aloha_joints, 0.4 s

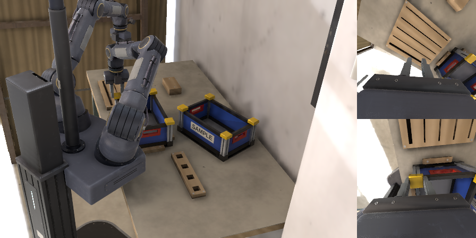R joints -34 76 34 67 -51 69 19, 386 233 114, 0 0 -100, 87 -49 0, 35. L joints -5 44 -39 64 8 71 -27, 561 400 223, 0 0 -100, -1 -100 0, 26. Torso joints 579. Base. Camera -705 -1095 1086, 64 55 -54, 67 -74 4
[-0.080, 0.761, -0.688, 1.110, 0.144, 1.243, -0.467, 0.24, -0.599, 1.330, 0.594, 1.176, -0.882, 1.203, 0.333, 0.32, 0.579, 0.000, 0.000, 0.000]

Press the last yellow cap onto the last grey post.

[-0.082, 0.759, -0.689, 1.113, 0.143, 1.242, -0.466, 0.24, -0.600, 1.329, 0.594, 1.177, -0.880, 1.204, 0.332, 0.59, 0.579, 0.000, 0.000, 0.000]
